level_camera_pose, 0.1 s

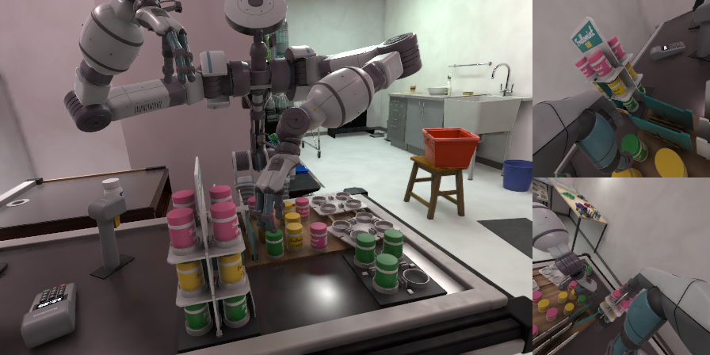R -225 -19 799, 0 100 0, 58 0 -81, 119, tips 21 -14 152, 30 130 154, 6 130 155. L -7 350 710, 0 100 -1, 43 1 90, 53, tips 21 -21 153, 30 -94 154, 6 -94 154. Camera 469, -2 31 95, 100 7 0
R444495450500600500558500419119t500500500i500500500m500500500 L498588427500600499543501590053t500500500i500500500m500500500

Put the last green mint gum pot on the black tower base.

L498589428500600499542500591053
